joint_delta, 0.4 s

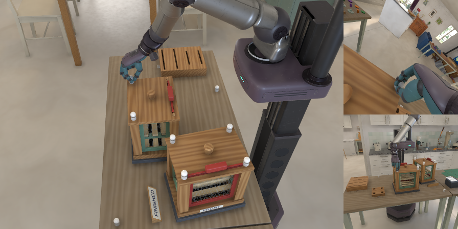R joints -11 62 -44 110 -53 -47 60, 535 -149 1090, 3 -1 -100, 100 0 3, 2, tips 16 38 122, 26 50 124, 6 62 126, -10 43 56, -21 42 51. Torso joints 978. Base. Camera 478 871 1915, -7 -69 -72, -99 11 0

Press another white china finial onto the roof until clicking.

R507530512487523495487498t503528486i494488494m499479490r500500499l500500500 T499 B500500500
